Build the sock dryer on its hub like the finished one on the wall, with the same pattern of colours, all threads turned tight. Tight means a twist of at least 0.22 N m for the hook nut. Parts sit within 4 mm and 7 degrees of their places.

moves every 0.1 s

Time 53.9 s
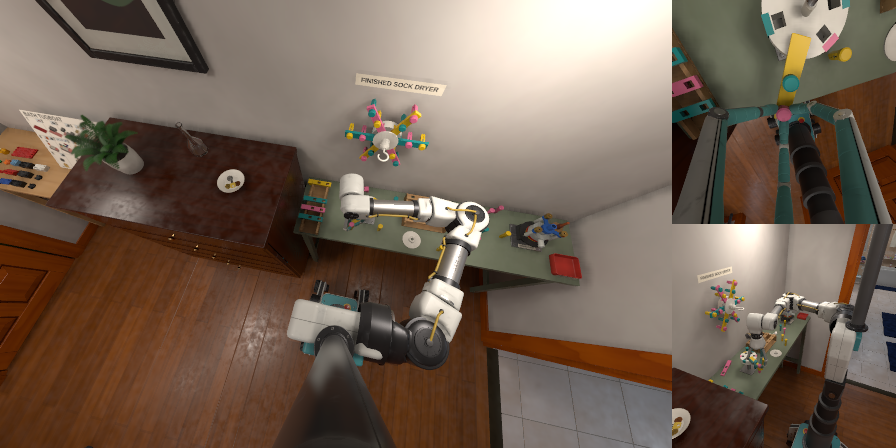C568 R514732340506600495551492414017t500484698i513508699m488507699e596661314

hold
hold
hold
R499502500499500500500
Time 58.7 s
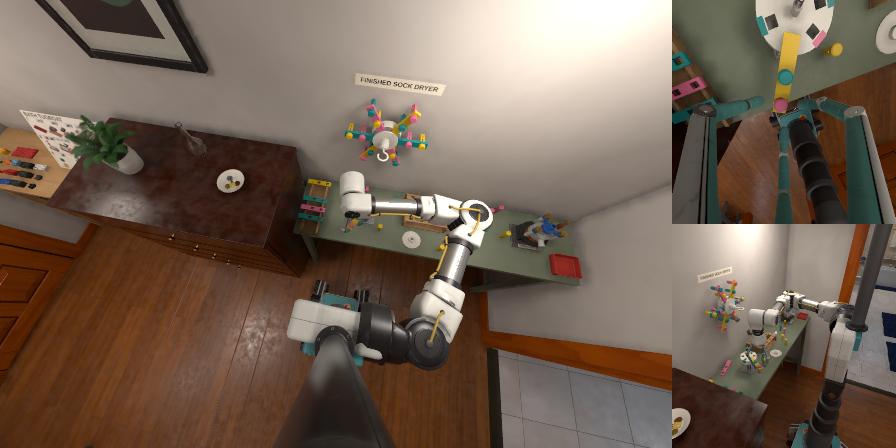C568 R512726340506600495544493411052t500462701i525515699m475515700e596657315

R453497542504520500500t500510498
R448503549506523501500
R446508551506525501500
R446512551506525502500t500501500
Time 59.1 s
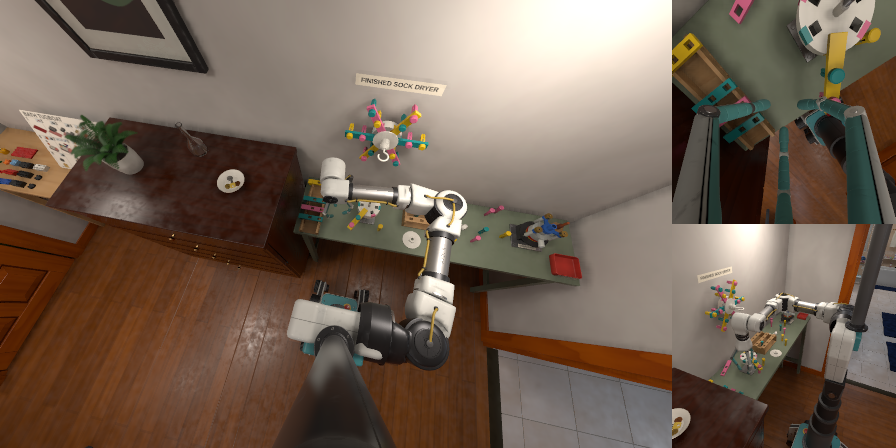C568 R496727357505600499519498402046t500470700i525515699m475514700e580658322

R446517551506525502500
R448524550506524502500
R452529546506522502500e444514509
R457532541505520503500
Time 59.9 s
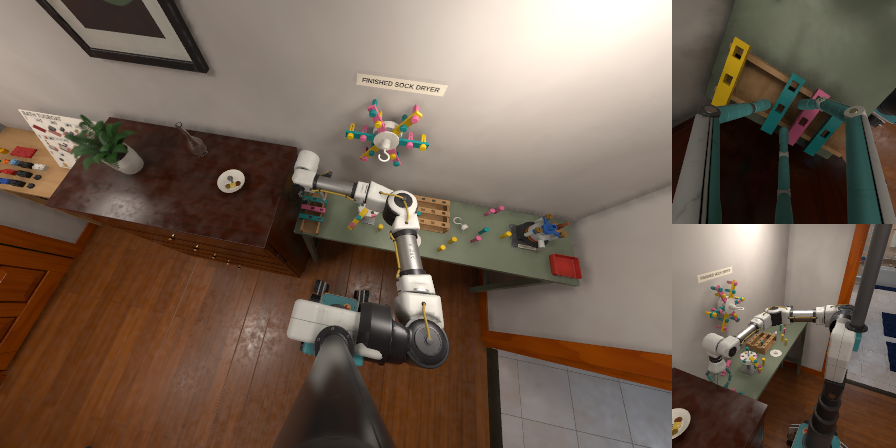C568 R472745381502600505479506402046t500471700i525515699m475514700e549667327

R498505501
hold
hold
hold
R500507498
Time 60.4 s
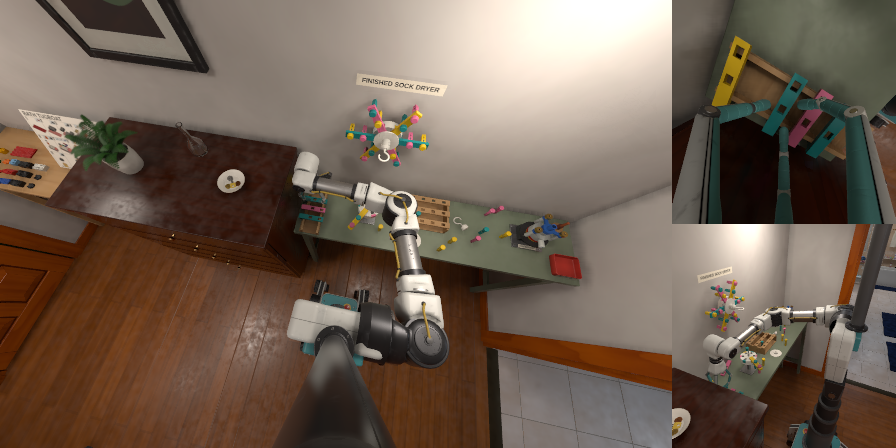C568 R472746382501600507479507402046t500471700i525515699m475514700e549668327

R501514498
R501519498
R500517499t500503500i498499501m503499500
R499513499t500506500i497498501m505498500
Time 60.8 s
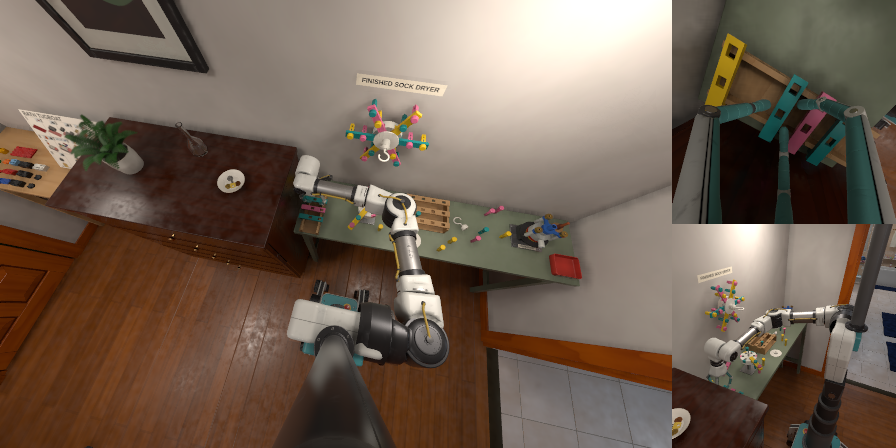C568 R473751381501600506479507402045t500472700i525515699m475514700e549671327

R499510499i496498500m504498500
R499506499t500506500i495497500m504497500
Rt500501500i498499500m501499500
Rt500506498i493495498m507495498
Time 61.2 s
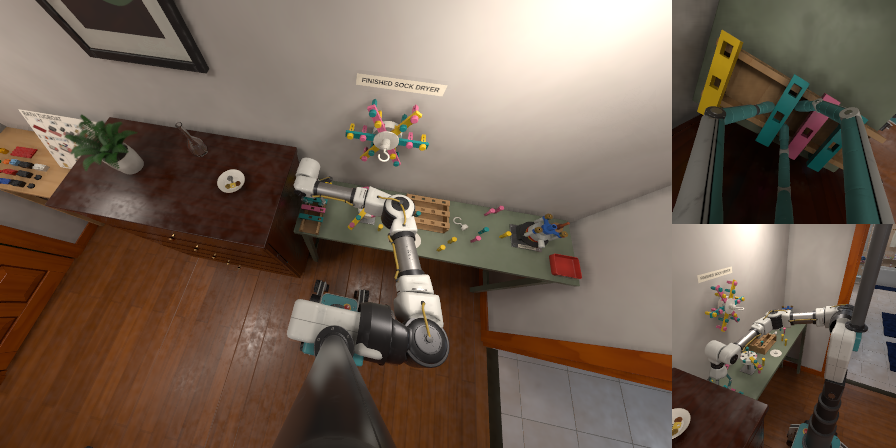C568 R472754381501600507479507402034t500477700i520512700m480512700e548672327

Rt500511496i487492495m513492495
Rt500515495i484490494m516490494
Ri488490496m512490496
Rt500514496i489490496m511490496
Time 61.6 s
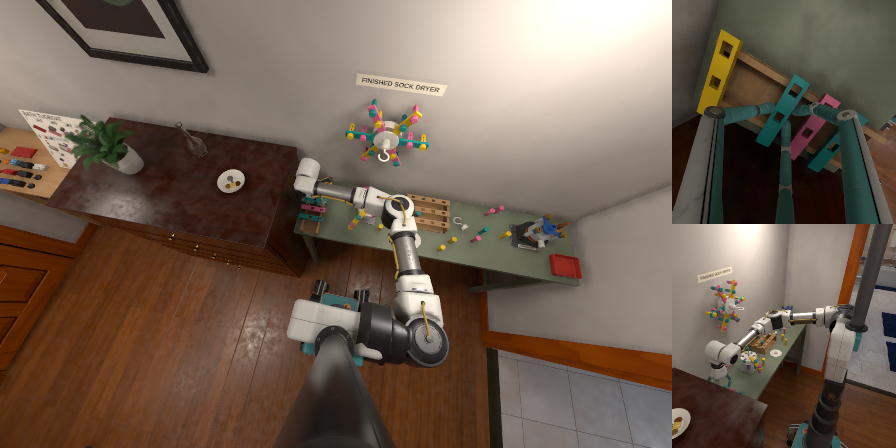C568 R472754381501600506479507402023t500479699i512511697m488511697e548672327

hold
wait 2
Rt500512497i493491497m507491497
R500499499i494492497m506492497
Rt500511497i495492497
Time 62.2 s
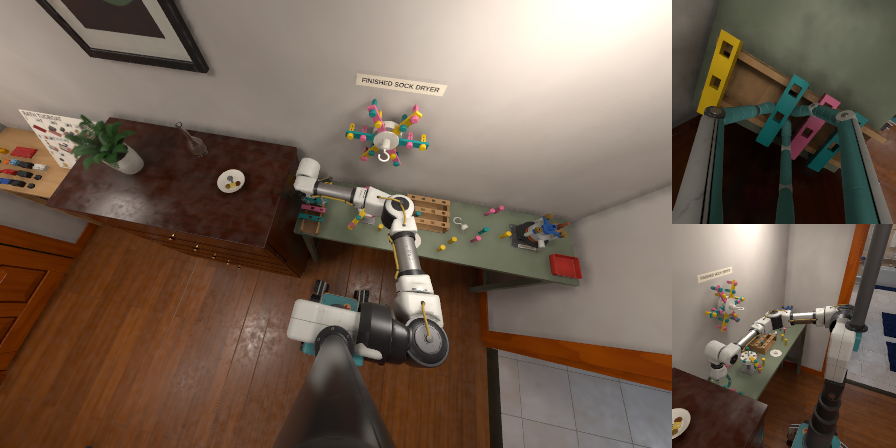C568 R472754381501600507479507402022t500479699i511511697m489511697e548672327

Ri496493498m505493498
Rt500510497
Rm504493498
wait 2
R505486498
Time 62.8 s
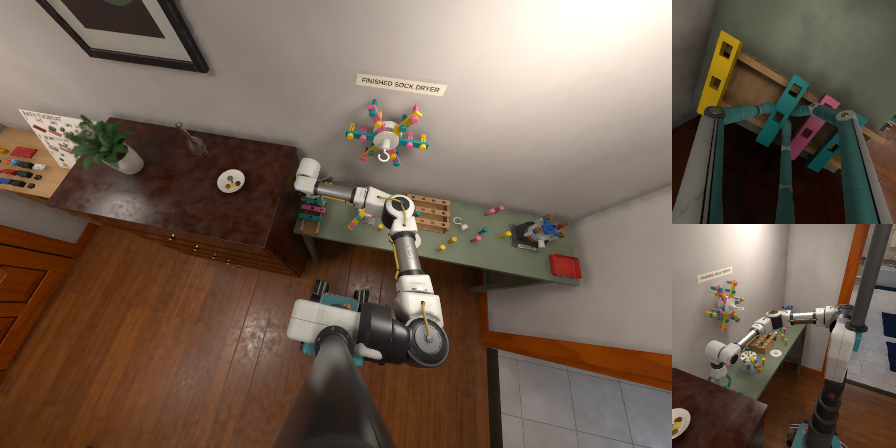C568 R473754381501600507479507402023t500479699i511511698m489511698e549672327

R512473496
R524458493e531477502
R535450489
R544444488
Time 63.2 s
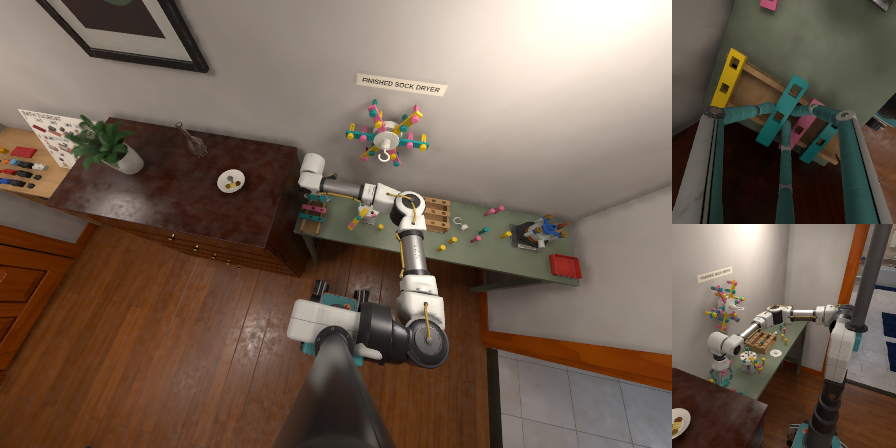C568 R479743380501600507479507403023t500479699i511511698m489511698e558666327

R549443486
R553447485501502499500
R557452484502503498500
R562460482504505496500
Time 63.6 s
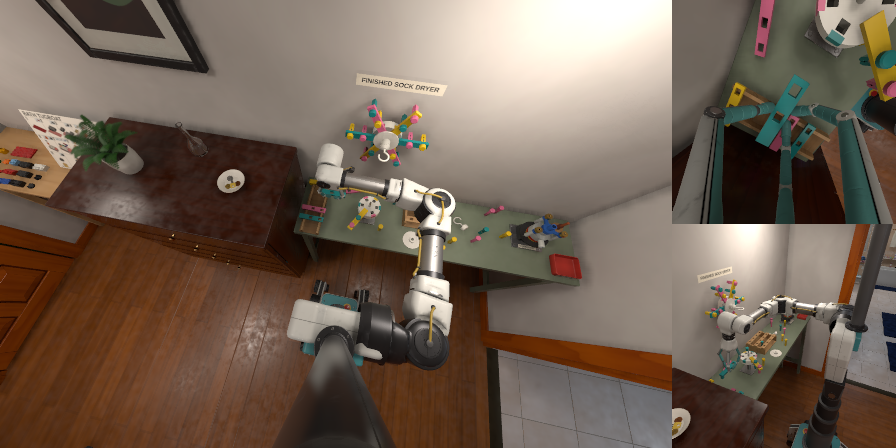C568 R494727376502600508478508403023t500479699i511511698m489511698e576658324

R566467481506506495500e559480477
R569476480508508495500e560484472
R571482479509509495500e559488468
R572486479510509495500e559493463
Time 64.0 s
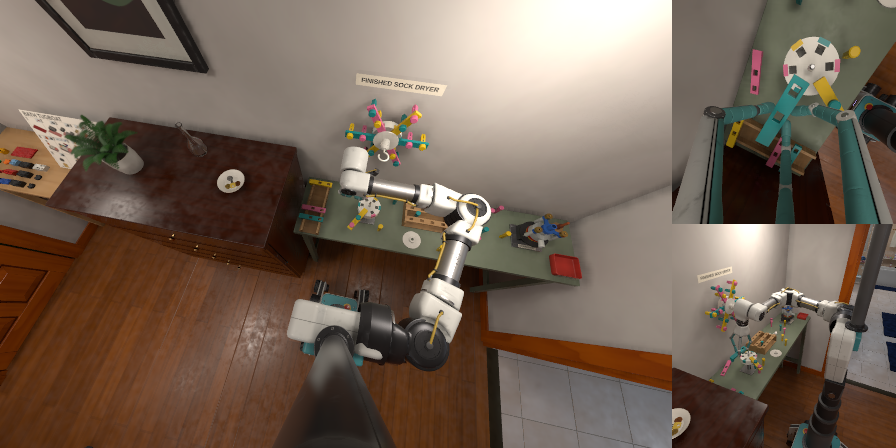C568 R520716369508598517470519406023t500479699i511511698m489511698e596652315

R572489479510508495500e557496459
R571494480e556498454
R569502481501501499500e551503452
R559516484490493504500
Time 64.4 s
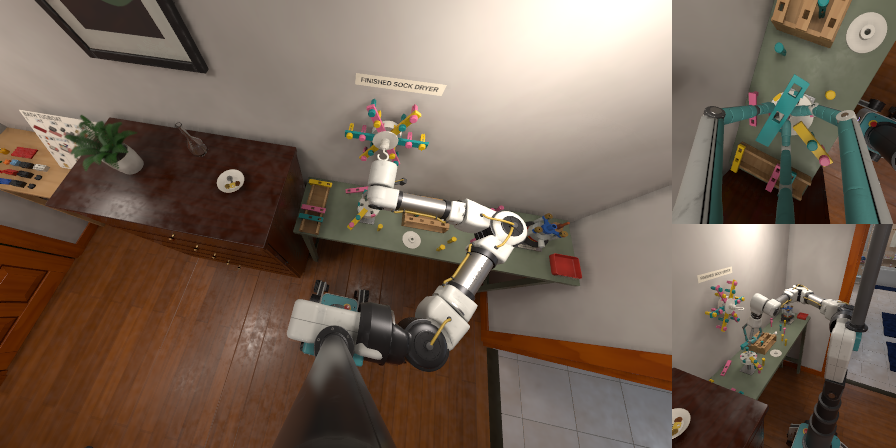C568 R544713363513596525465528411023t500479699i511511698m489511698e614651300

R547530488483485508500
R530535493482485508500
R517533496487489506500
R506521498493494503500
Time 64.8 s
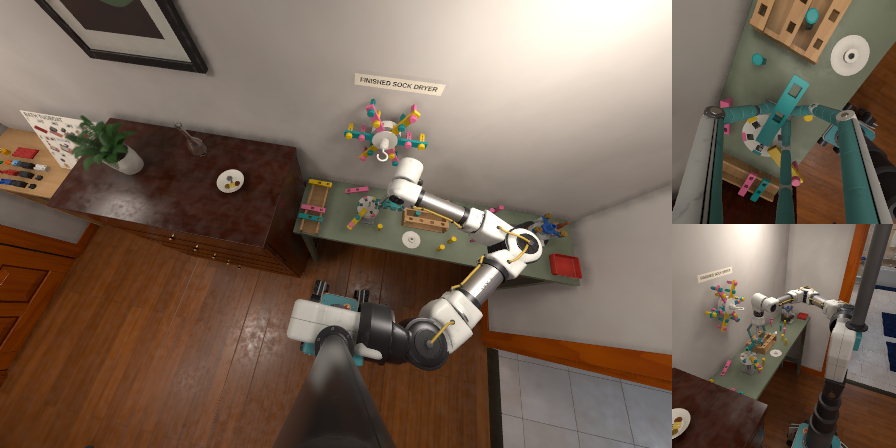C568 R556724359502600508477508403023t500479699i511511698m489511698e621656291

hold
hold
R499499499501500500500
hold
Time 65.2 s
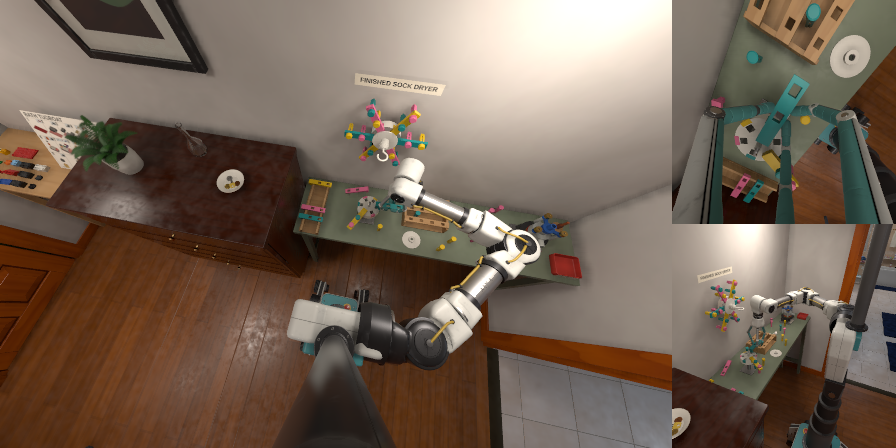C568 R557727359501600506480506402023t500479699i511511698m489511698e622657291

hold
hold
R498500500
R498502500
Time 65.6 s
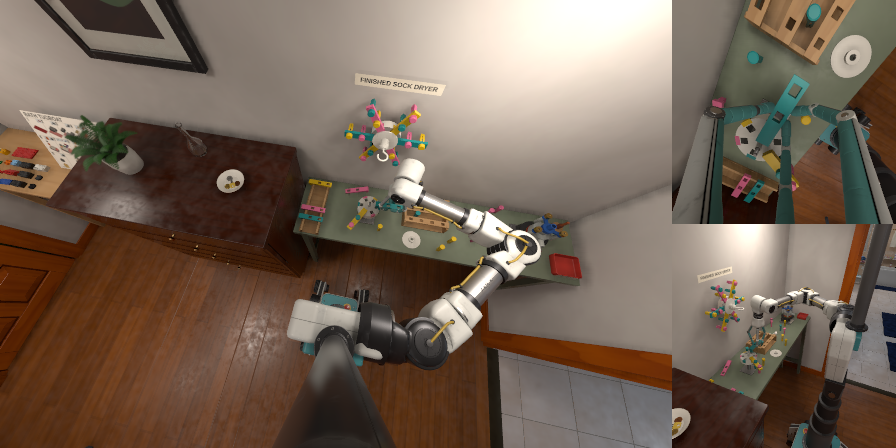C568 R557727359500600507479506402023t500479699i511511698m489511698e622657290

R497504500
R498505499
R498505499
R499505499
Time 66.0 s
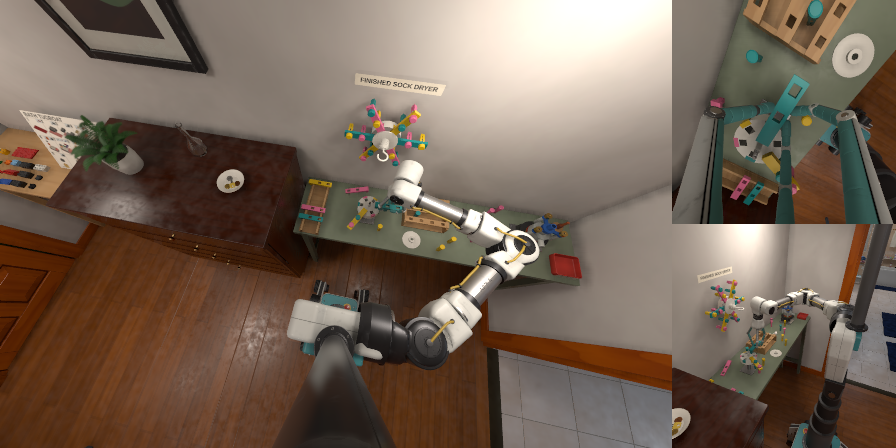C568 R557729359500600507479507402023t500479699i511511698m489511698e622658290

R499504499
hold
hold
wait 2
R499501499
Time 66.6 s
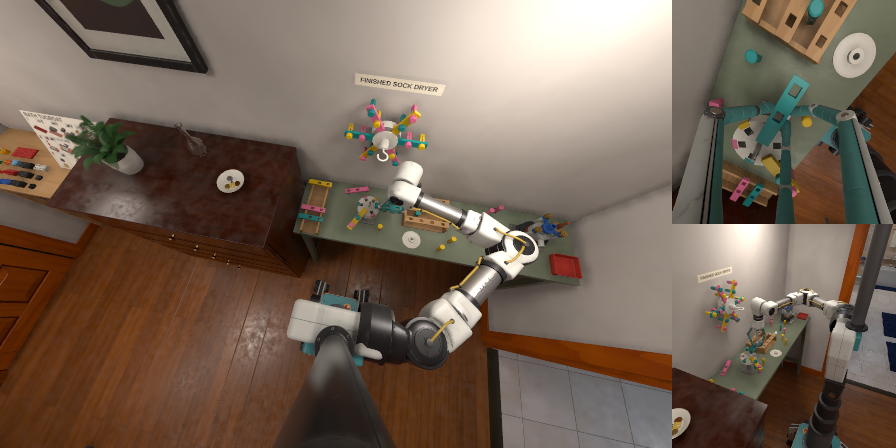C568 R557730359500600507479507402023t500479699i511511698m489511698e622659290

R499503499
R499505499500500501500
R499505499
R499504500
